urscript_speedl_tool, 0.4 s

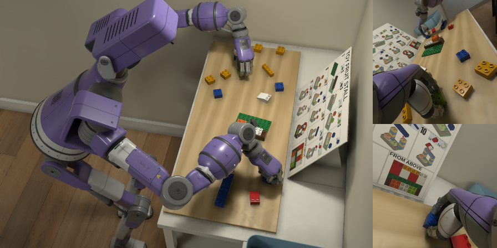R 207 1465 906, 0 100 0, 84 0 -54, 25, tips 15 28 124, 24 68 125, 6 68 125, -10 42 56. L 149 1459 1416, 0 100 0, -29 0 96, 36, tips 15 -21 124, 24 -71 125, 7 -72 125, -10 -41 66. Base. Camera 1498, -4 79 62, 100 5 0

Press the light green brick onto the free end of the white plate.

speedl(in_tool([0.000, 0.000, 0.000, 0.00, 0.00, 0.00]), a=5) # right
rq_move(227) # right
set_thumb([0.000, 0.000, 0.000]) # right
set_index([0.000, 0.000, 0.000]) # right
set_middle([0.000, 0.000, 0.000]) # right
set_ring([0.000, 0.000, 0.000]) # right
speedl(in_tool([-0.001, 0.001, 0.012, 0.00, 0.00, 0.00]), a=5) # left
rq_move(222) # left
set_thumb([0.002, -0.028, -0.006]) # left
set_index([-0.002, 0.012, -0.004]) # left
set_middle([-0.002, 0.015, -0.006]) # left
set_ring([0.000, 0.000, -0.003]) # left
set_base([0.000, 0.000, 0.000])
